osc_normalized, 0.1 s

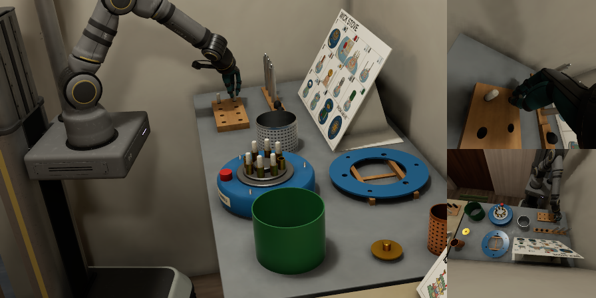R 431 297 48, 0 0 -100, 34 94 0, 5, tips 13 29 105, 20 44 106, 5 49 106. Base. Camera 693 -1377 734, -16 87 -46, 99 13 -10

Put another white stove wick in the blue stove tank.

[-0.002, -0.001, 0.003, 0.000, 0.000, 0.000, 0.78, 0.000, -0.010, -0.001, 0.001, 0.006, 0.002, 0.000, 0.008, -0.001, 0.000, 0.000, 0.000]
